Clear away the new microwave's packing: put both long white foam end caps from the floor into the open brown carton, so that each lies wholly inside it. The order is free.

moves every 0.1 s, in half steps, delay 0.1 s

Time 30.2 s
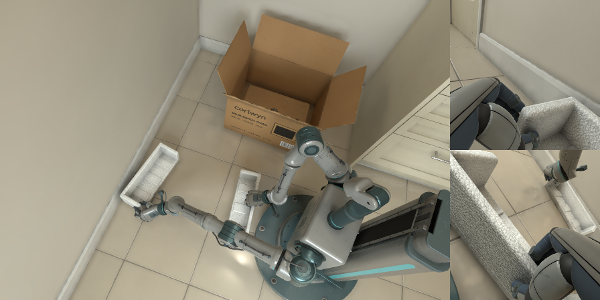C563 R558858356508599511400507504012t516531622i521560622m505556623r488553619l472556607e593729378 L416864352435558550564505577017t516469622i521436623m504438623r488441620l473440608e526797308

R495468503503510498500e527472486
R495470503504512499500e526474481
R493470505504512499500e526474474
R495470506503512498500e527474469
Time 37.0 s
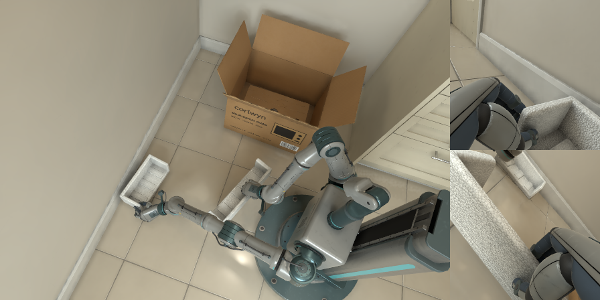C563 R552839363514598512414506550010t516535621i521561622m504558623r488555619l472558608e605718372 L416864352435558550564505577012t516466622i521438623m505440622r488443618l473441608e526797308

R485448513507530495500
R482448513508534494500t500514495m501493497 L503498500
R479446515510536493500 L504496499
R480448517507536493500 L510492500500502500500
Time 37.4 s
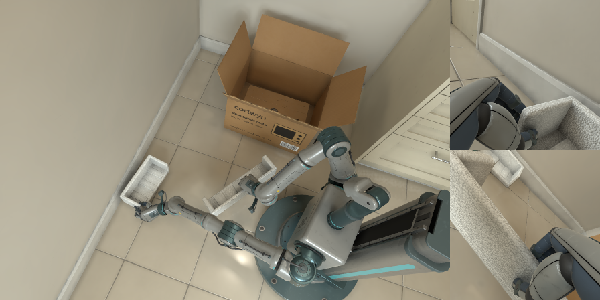C563 R548827366521597513429506570009t515535621i521561622m504558623r488555619l472558608e608715371 L416863352435558550564505577012t516466622i521438623m505440622r488443618l473441608e526796308

R480448517507536493500 L517490496500504500500
R481446518507536493500 L523490494500504500500
R481444521507536493500e492504499 L527492493500506500500
R481438526505536494500e491504501 L534494493500506500500
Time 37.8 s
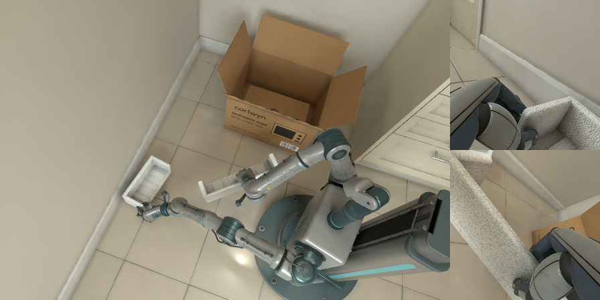C563 R544815370530595510451506587009t515535621i521561622m504557623r488555618l472558608e608715369 L420862351437558552566505575012t516466622i521438623m505440622r488444618l473441608e525786309

R483432532505536494500e496502491 L539494492499508498500
R484420536505536494500e498500494 L541496493499508498500t501486495i500510498m500506499r499500500l500501500
R483412542505536497500e498500501 L543498491500508500500
R488406548507534500500e503498493 L546500492500510500500
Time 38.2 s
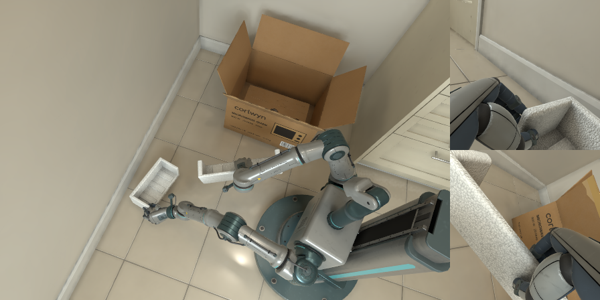C563 R541799377536593504478505597009t515535621i521561622m504557623r488555618l472558608e607716368 L429860349440558555570505571012t515467622i521439623m505441622r487443618l473442608e525775310

R492404550507530500500e504496485 L547500491500510500500
R493404552508526501500e505498497 L547498491500510500500
R495404555510522503500 L549498490500510500500
R498406556508518504500 L549500490500508500500
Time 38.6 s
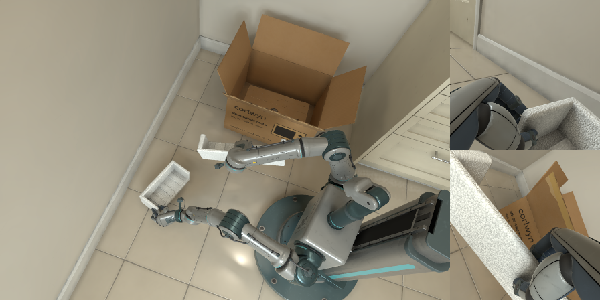C563 R539778388536593500500500600009t515535621i521560622m504557623r488555618l472558608e608715367 L440860348444558559575505566011t515467622i522440622m504441623r487443618l473442608e526767311

R500406554509514506500 L547500491500508500500
R502404558510512507500 L546500492500510500500
R504406556510508507500 L543500491500510500500
R505408558510506507500 L540502491500508500500
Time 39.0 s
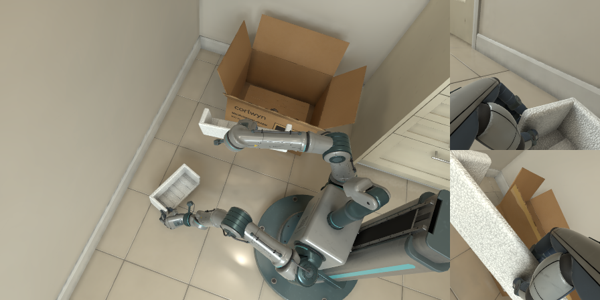C563 R539757401531595503510494599008t515535621i521560622m504557623r488555618l472558608e609714365 L450860346448558563579506560011t515467622i522440622m504442623r487443618l473442608e528761311

R509410560511504509500 L539504492502508499500
R513416567511504509500 L534506493502506499500t503485495i499507498r501500500
R518424570510504507500t501513496 L530506493500506500500
R524440574506504505500 L524510495500506500500
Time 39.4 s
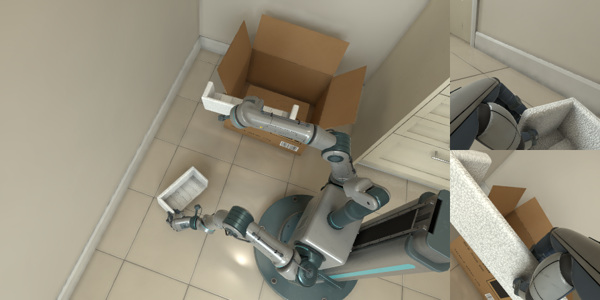C563 R541737415525596509515487598008t515535621i521560622m504557623r488555618l472558608e609714366 L459861344452558566582505556011t515467622i521440622m504442623r487443618l473442608e529758311

R530456577506504505500i500490498m500492497l500499500 L518508497500504500500
R538476581505504504500 L513508498
R545490581501504502500t501514495i500489497l500498500 L509506499500502500500
R551508584498504501500
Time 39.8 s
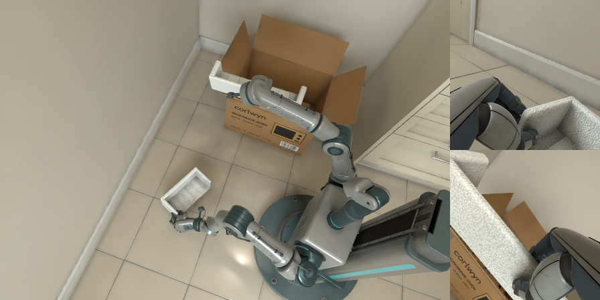C563 R549729432522597511518484597008t515534622i521559622m504557623r488555618l472557608e611714372 L463863343453558567584505554011t516467622i521440622m504442623r488443618l473442608e529758312

R555524584497504500500t502516494i499491497
R559538583496504498500
R559548579496504498500e541498540
R558556574493504497500
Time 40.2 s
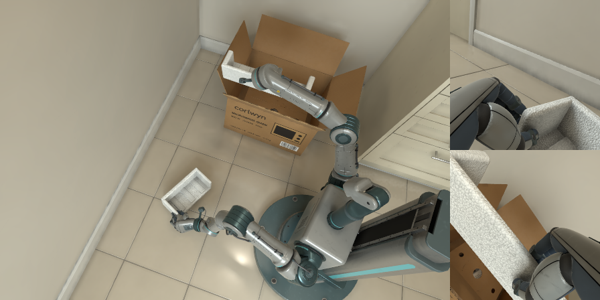C563 R561735451523597508521487597008t515535622i521560622m504556623r488554618l472556607e620713383 L463863343454558567584505554011t516467622i521440622m504442623r488443618l473442608e529759312

R557564570492504496500
R557568565492504496500
R556568561492504496500
R554568558490504497500
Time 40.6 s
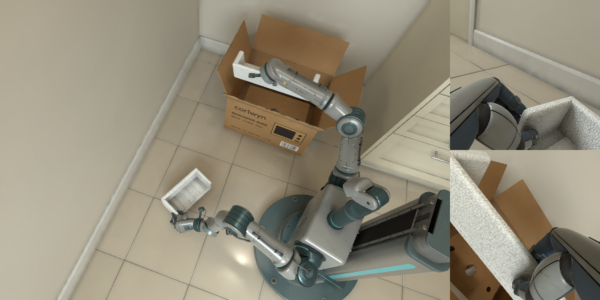C563 R574750466526597501524493597008t515535621i521560622m504556623r488554618l472556607e628715392 L463863343454558567584505554011t516466622i521440622m504442623r488443618l473442608e529759312

R549568551490504497500
R540558543493502497500
R533548533495500496500
R525534524
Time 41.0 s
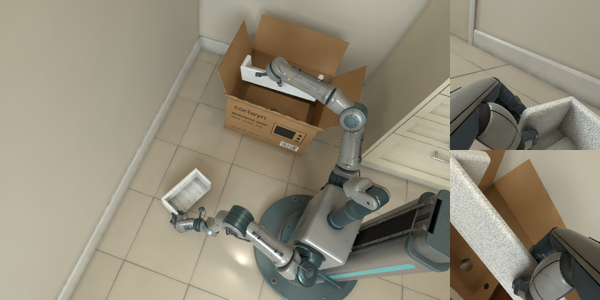C563 R584763476528596494526498597008t515535621i521560622m504556623r488554618l472555607e634719400 L463863343454558567584505554010t516466622i521440622m504442623r488443618l473442608e529759312

R517524517498502497500
R509512509
R502504503500500500500
hold
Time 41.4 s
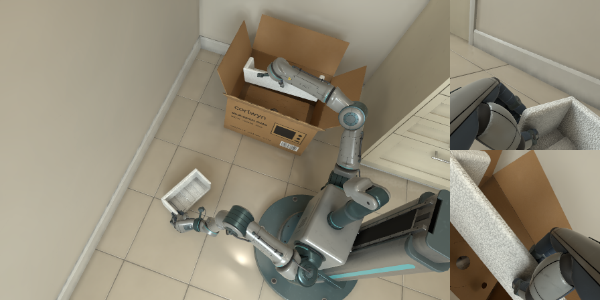C563 R587768479530595492527500596008t515535621i521560622m504556623r488554618l472556607e635720404 L463863343454558567584505554010t516466622i521440622m504442623r488443618l473442608e529759312

hold
R507502517497500502500 Lt501489496i500506498m500503498
R517504534493498505500 L500498500t500496499i500502500m500501500
R528514556489496505500 L500496500t500501500i500499500m500499500r500499500l500499500
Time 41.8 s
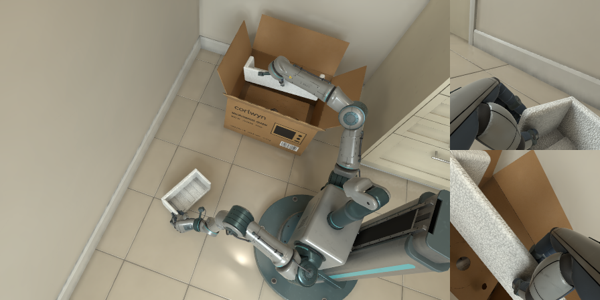C563 R588768482529595491526501596008t515535621i521560622m504556623r488554618l472555607e635721404 L463863343454558567584505554011t516467622i521440622m504442623r488443618l473442608e529759312

R534520572486496508500 L502494499t500503500i500497501m500497500r500496500l500496500
R539532583484498509500 L509492489t500505500i500495501m500495500r500494500l501497500
R542540586487496509500 L515484477t500516499i500484500m500487500r500485501l500486500e508480501
R539552578490496510500 L522474465t500515499i500484500m500483500l499483499
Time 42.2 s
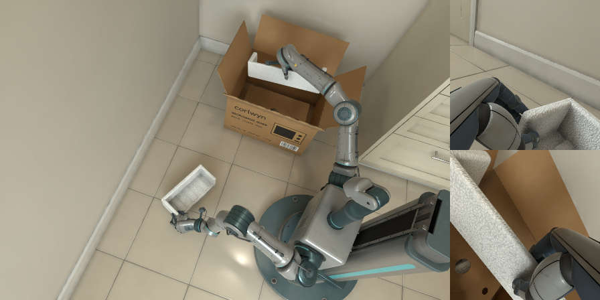C563 R597775500523595480523515596008t515535621i521560622m504556623r488554618l472555607e634732416 L465861341454558567584505554025t516474622i521432623m504435623r488435619l474436608e530756311

R534560564493496507500 L525466460i500489500m500486500r500488501l500486499
R524568547498498504500 L522470462t499504500r500491500l499490499
R516576533502498503500 L516472464l500496500
R507584517507498503500 L503470453l499497500
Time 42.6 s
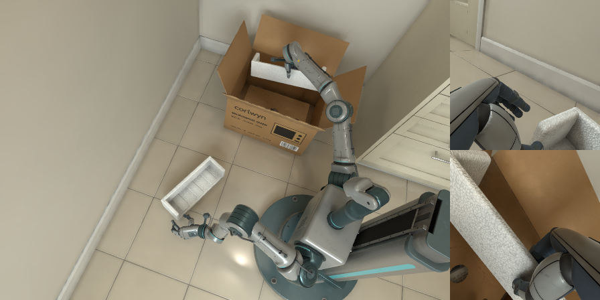C563 R603788510520595477521519596008t515535621i521560622m504556623r488554618l472555607e634741422 L469855334454558567584505554048t515484622i521421624m504421623r488422620l473421607e532750310

R503594505511498502500 L494462440
R500602497513498501500 L489458427
R500606493513498501500e526514509 L484454416
R501600494513498501500e517516507 L481456418
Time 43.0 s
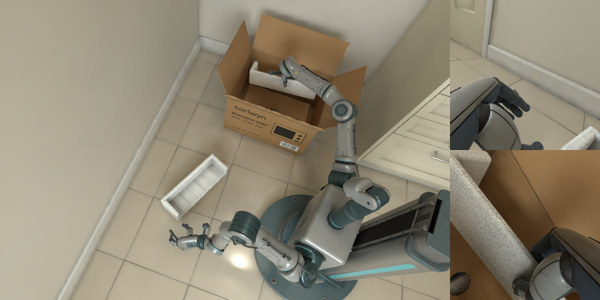C563 R603809511519597484519512597008t515535621i521560622m504556623r488554618l472555607e641745425 L468846319454558567584505554048t515484622i521421624m504421623r488421619l472419607e532741302

R504596495511500502500e511520509 L480456421
R504582495508500501500 L484464433
R505566497507500500500 L485470444
R504546499 L489478461
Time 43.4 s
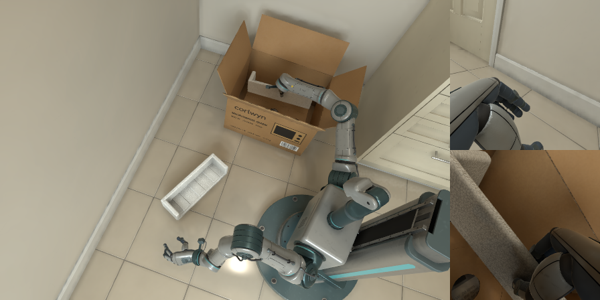C563 R604831510519598492518504598008t515535621i521560622m504556623r488554618l472555607e644750427 L463837302454558567584505554048t515484622i521421624m504421623r488421619l472419607e533732288

R504532499503500500500 L493486473
R503516500 L495494486
L497498495
hold
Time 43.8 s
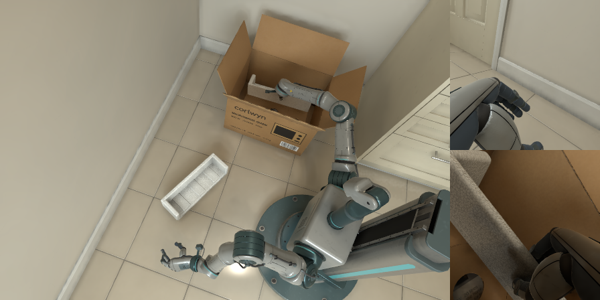C563 R605835510519598494518503598008t515535621i521560622m504556623r488554618l472555607e644751428 L462835298454558567584505553048t515484622i521421624m504421623r488421619l472419607e533731285

Rt501515495m500492496r500501500
R500500500
R500508500500500503500
R500520503501498504500
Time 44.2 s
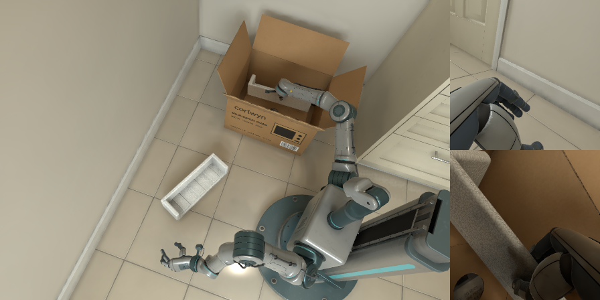C563 R605835510518598494518503598008t515535622i521560622m503556622r488555618l472555607e644752428 L462835298454558567584505554048t515484622i521421624m504421623r488421619l472419607e533731285

R501532504502498506500
R502538506501500509500
R502542506501500509500
R500542507501498509500
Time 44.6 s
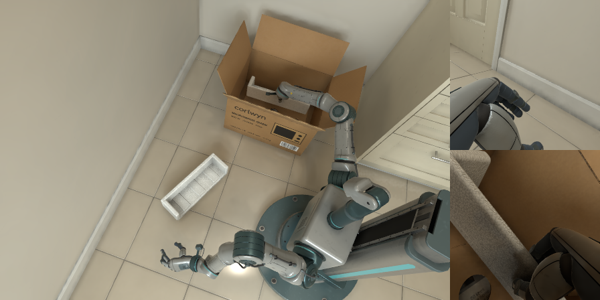C563 R605843511513599494518503598008t515535622i521560622m503556622r488555618l472555607e645755429 L462835298454558567584505554048t515484622i521421624m504421623r488421619l472419607e533731285

R501538504500498507500
R502532503
R500522503
R500516500
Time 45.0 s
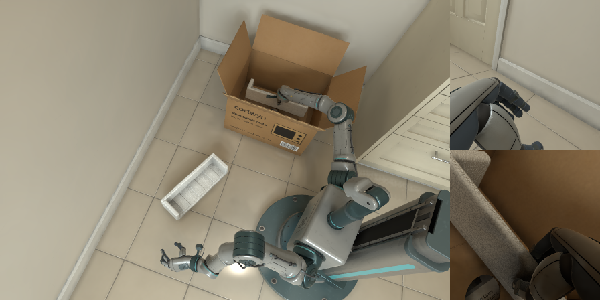C563 R605851512510599494516504599008t515535622i521560622m503556622r488555618l472555607e645760431 L462835298454558567584505554048t515484622i521421624m504421623r488421619l472419607e533731285

R499508498
hold
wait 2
Rt500508498i500495499m501496499
R500498500t500499500i500501500m500501500
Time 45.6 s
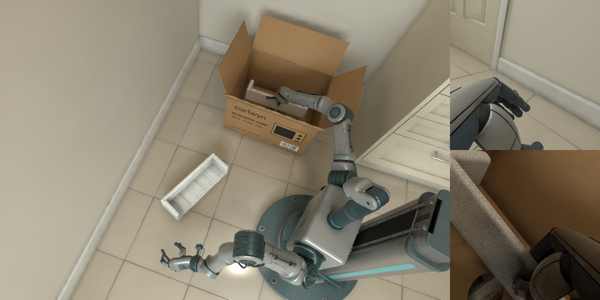C563 R605852512509599495516504599008t515535622i521560622m503556622r488555618l472555607e644761431 L462835298454558567584505554048t515484622i521421624m504421623r488421619l472419607e533731285

R500496500t500498500i500502500m500502500r500502500l500502500
R501494502t500496500i500504500m499504500r500505500l500505501
R501482502t500490500i500511501m500512500r500514501l501511501
R500466500t500483500i500519501m500518500r500519501l500519500
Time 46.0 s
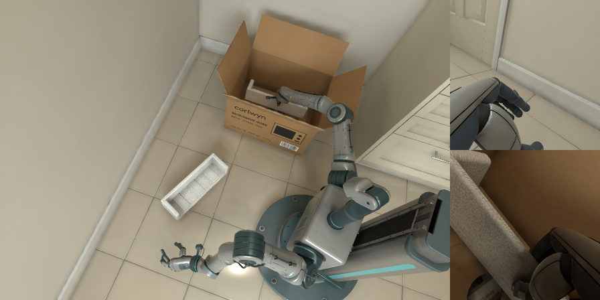C563 R605851512509599495516504599014t515532622i521562622m503559623r488557618l472558608e645760431 L462835298454558567584505554048t515484622i521421624m504421623r488421619l472419607e533731285

R500448500t500487500i500513501m501516500r500515501
R500440500i500506500r500511500l501510499
R496440498m501504500l500508499
R493446493497500500500
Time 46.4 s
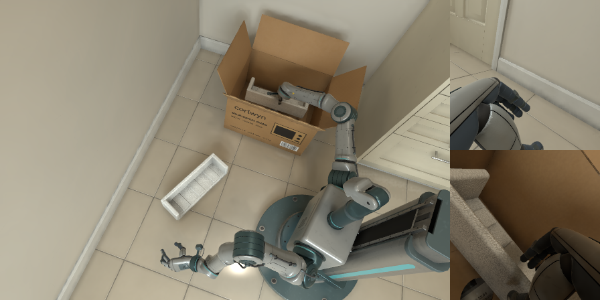C563 R605841512509599495516504599046t515517622i521579623m503578623r488576619l472576607e648756429 L462835298454558567584505554048t515484622i521421624m504421623r488421619l472419607e533731285

R480442485493498497500i500501500
R468432476491494494500l500501500
R455422468488492494500
R446418460485492493500
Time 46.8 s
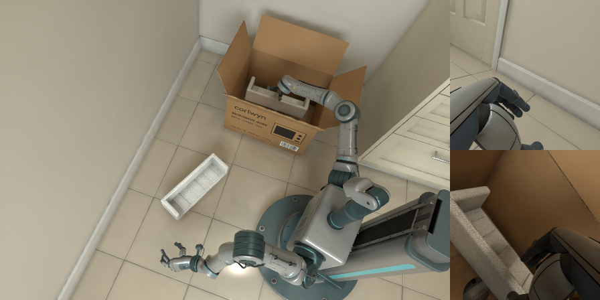C563 R601828509511599491515507599048t515516622i521579623m504579623r488580619l472581607e647750427 L462835298454558567584505554048t515484622i521421624m504421623r488421619l472419607e533731285

R441418456484492492500
R440416454485492493500
R442416453490490493500
R445418454494490492500
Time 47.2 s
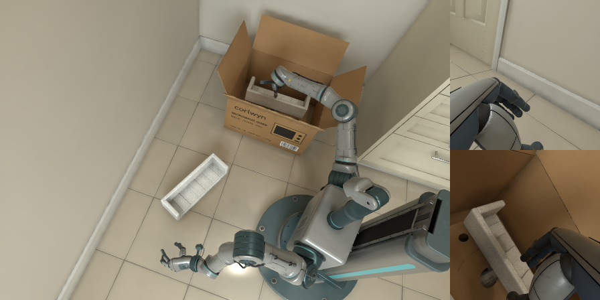C563 R587807498518597481508518598048t515516622i521579623m504579623r488580619l472581607e638740422 L462835298454558567584505554048t515484622i521421624m504421623r488421619l472419607e533731285

R445416451497492492500
R448418451498492494500
R448416451502490496500
R450414450505490497500
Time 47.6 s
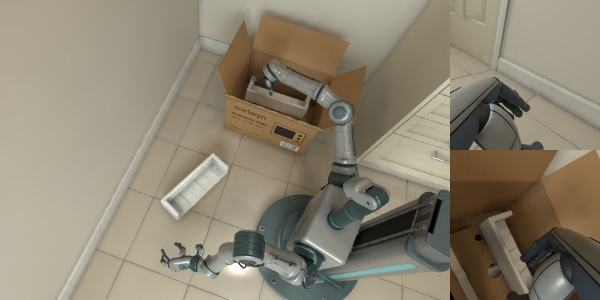C563 R577791489524595481503519598048t515516622i521579623m504579623r488580619l472581607e632734417 L462835298454558567584505554048t515484622i521421624m504421623r488421619l472419607e533731285

R451416449507492495500
R450416447509492496500
R450416447510492497500
R447420447512490499500
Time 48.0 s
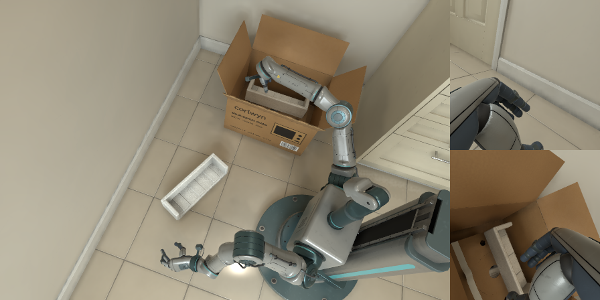C563 R566772477527595488497514599048t515516622i521579623m504579623r488580619l472581607e625727408 L462835298454558567584505554048t515484622i521421624m504421623r488421619l472419607e533731285

R440428440512488499500
R435440436510486500500
R428454431508484501500
R424468429507482503500
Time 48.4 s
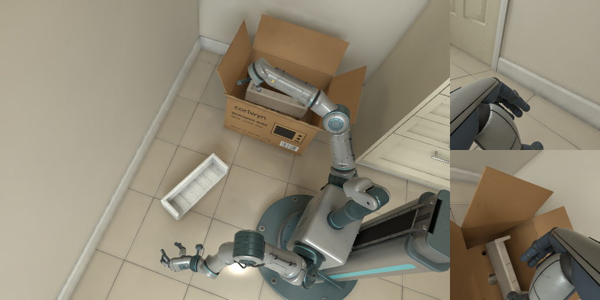C563 R553756464529596498488505599048t515516622i521579623m504579623r488580619l472581607e618722399 L462835298454558567584505554048t515484622i521421624m504421623r488421619l472419607e533731285

R420484427507482503500e465494461
R418496426506480505500e466498466
R418510426503478505500e470504475
R420522429502478506500e470508482
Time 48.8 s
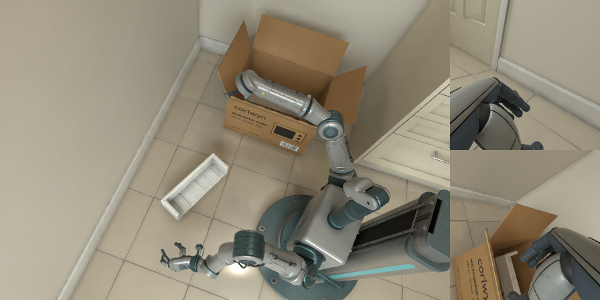C563 R535751449526596508474499596048t515516622i521579623m504579623r488580619l472581607e611721391 L462835298454558567584505554048t515484622i521421624m504421623r488421619l472419607e533731285

R420532432500478507500e471510487
R421540434497478507500e469514488
R426550438497478507500e470518492
R430556440497478507500
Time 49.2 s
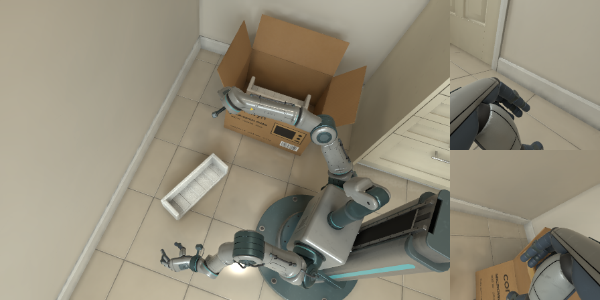C563 R515759432520597512456498590048t515516622i521579623m504579623r488580619l472581607e602725387 L462835298454558567584505554048t515484622i521421624m504421623r488421619l472419607e533731285

R434566442496478505500
R440572447497480502500
R447580450497480502500
R451586452495482503500
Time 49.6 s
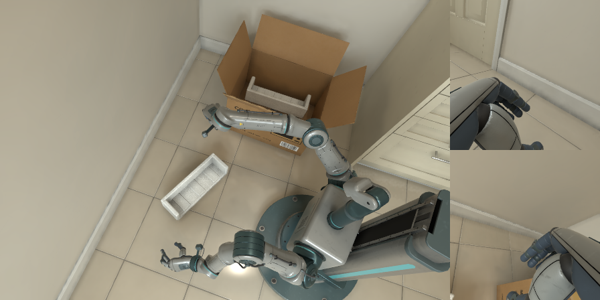C563 R502772421516598513444498583048t515516622i521579623m504579623r488580619l472581607e597729387 L462835298454558567584505554048t515484622i521421624m504421623r488421619l472419607e533731285

R455590458495484503500
R459594460497484502500
R464596464496484501500
R467600464496484501500
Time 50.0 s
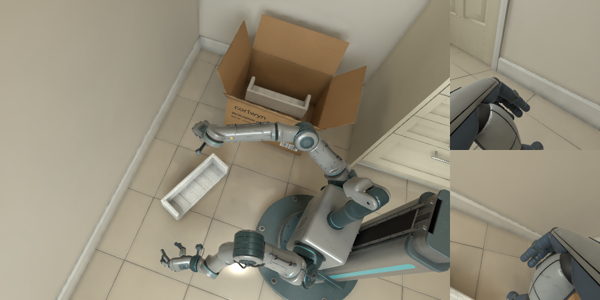C563 R492792411513599512434499575048t515516622i521579623m504579623r488580619l472581607e590736387 L462835298454558567584505554048t515484622i521421624m504421623r488421619l472419607e533731285

R471602469496486501500
R475602471496488498500e469548495
R477604472496488498500e470550492
R479602474497488500500
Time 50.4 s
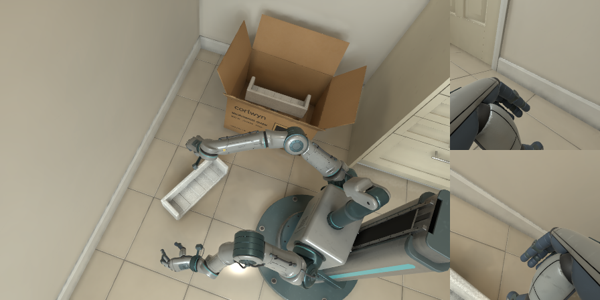C563 R485815404513599510426503567048t515516622i521579623m504579623r488580619l472581607e583747387 L462835298454558567584505554048t515484622i521421624m504421623r488421619l472419607e533731285

R483602476496488498500
R486594480496490498500
R488580484497492500500
R491564487497494500500
